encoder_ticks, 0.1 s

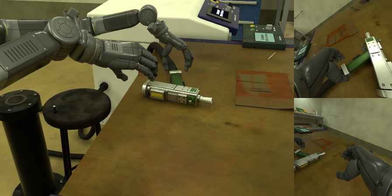R joints 111 9 -90 84 -126 48 -96, 607 168 233, 17 50 -85, 92 23 32, 55, tips 15 12 124, 21 82 125, 4 81 125, -12 82 122, -27 84 109. L joints 75 57 -43 53 70 -64 -1, 639 565 75, 3 -10 -99, -98 -20 -1, 60, tips 15 -9 124, 21 -84 126, 4 -85 125, -12 -85 122, -27 -87 110. Torso joints 168. Camera 827 -523 572, -24 84 -50, 97 26 -3
3306,2151,1024,3005,611,2590,953,55,15,12,124,21,82,125,4,81,125,-12,82,122,-27,84,109,2902,2702,1563,2646,2845,1325,2041,60,15,-9,124,21,-84,126,4,-85,125,-12,-85,122,-27,-87,110,168

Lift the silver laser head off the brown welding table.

3306,2151,1025,3005,612,2589,952,55,15,12,124,21,82,125,4,81,125,-12,82,122,-27,84,109,2865,2703,1570,2651,2849,1362,2046,60,15,-9,124,21,-84,126,4,-84,125,-12,-85,122,-27,-86,110,168
